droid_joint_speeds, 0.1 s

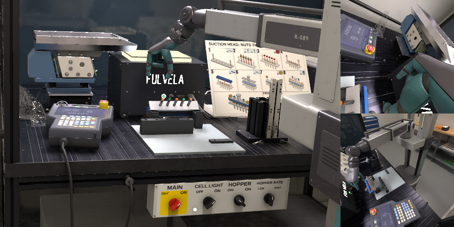R joints -22 91 213 18 -58 -31, 753 355 178, -1 0 -100, 67 75 -1, 35, tips 15 10 122, 15 84 123, 6 36 87, -9 31 78, -19 32 70. Torso joints 673. Base. Camera -1113 893 509, 93 -29 -23, -29 -96 6

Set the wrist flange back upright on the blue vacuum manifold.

[0.15, -0.06, 0.043, 0.48, -0.30, -0.93, 0.71, -0.001, 0.024, 0.000, 0.000, 0.000, 0.000, 0.000, 0.000, 0.000, 0.000, 0.000, 0.000, 0.000, 0.000, 0.000, 0.000, 0.000, 0.000, 0.00]
